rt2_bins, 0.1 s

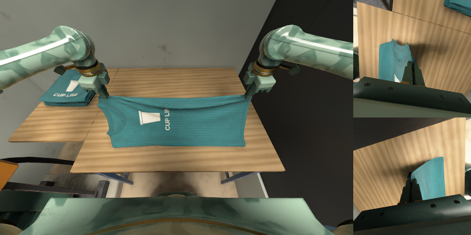R 514 -306 207, 6 -10 -99, -100 1 -6, 4. L 515 308 204, 5 11 -99, 100 0 5, 4. Base. Head 0 55. Camera 146 0 565, 57 0 -82, 0 -100 0

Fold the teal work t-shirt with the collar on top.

0 118 128 136 125 127 128 251 118 128 135 132 127 128 241 128 128 128 128 128
